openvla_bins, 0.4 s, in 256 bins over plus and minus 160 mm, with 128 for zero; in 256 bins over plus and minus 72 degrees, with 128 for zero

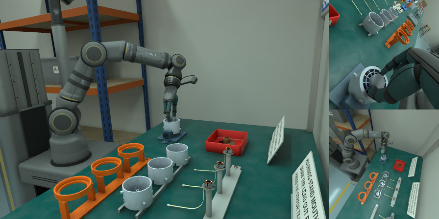R 25 27 857, 6 97 24, -42 24 -88, 21, tips 14 16 104, 13 63 105, 5 37 59. Base. Camera 313, -6 -97 -24

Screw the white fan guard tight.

129 128 128 125 80 117 68 128 128 128 128 128 129 128 128 129 128 128 128
